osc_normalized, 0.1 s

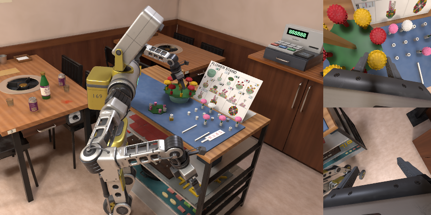R 363 -486 219, 37 21 -91, 49 -87 0, 110. L 376 441 166, 41 13 -90, 31 -95 0, 49. Base. Camera 221 -1285 1000, 1 86 -51, 100 3 7

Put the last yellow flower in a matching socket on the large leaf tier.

[0.000, 0.000, 0.000, 0.000, 0.000, 0.000, -1.00, -0.001, 0.000, -0.017, 0.000, 0.000, 0.000, 0.30, 0.000, 0.000, 0.000]
